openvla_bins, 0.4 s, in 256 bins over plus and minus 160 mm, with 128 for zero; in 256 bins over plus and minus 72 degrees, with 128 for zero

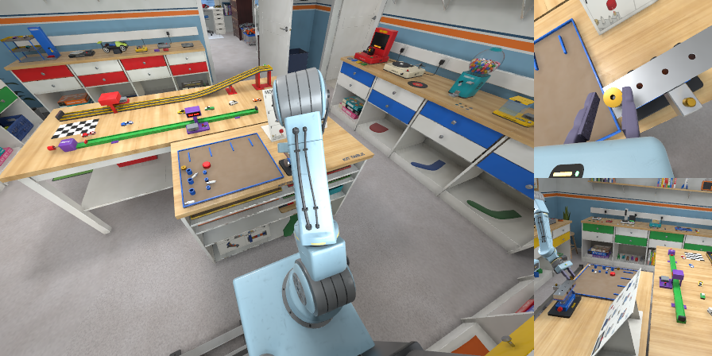R 121 -149 867, -5 -16 99, 100 -5 5, 35. Base. Camera 695, 0 -66 -75

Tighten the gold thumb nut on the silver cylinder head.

128 116 113 115 128 138 123 128 128 128
